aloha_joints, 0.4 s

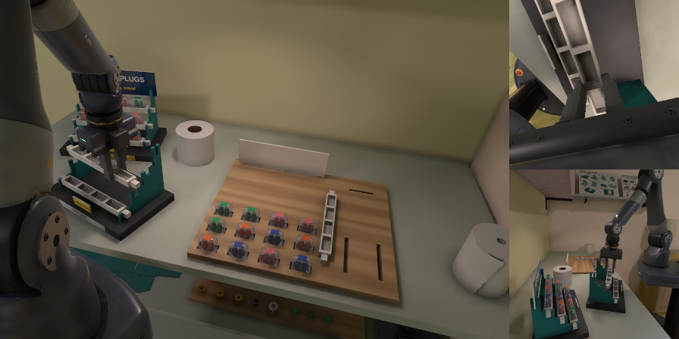R joints -32 30 108 3 40 -58, 364 202 853, 0 4 -100, 100 -3 0, 24. Torso joints 463. Base. Camera -40 -365 1320, 72 39 -58, 50 -86 5
[-0.565, 0.529, 1.887, 0.049, 0.701, -1.014, 0.22, 0.463, 0.000, 0.000, 0.000]

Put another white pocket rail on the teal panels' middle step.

[-0.560, 0.532, 1.885, 0.052, 0.697, -1.020, 0.20, 0.463, 0.000, 0.000, 0.000]
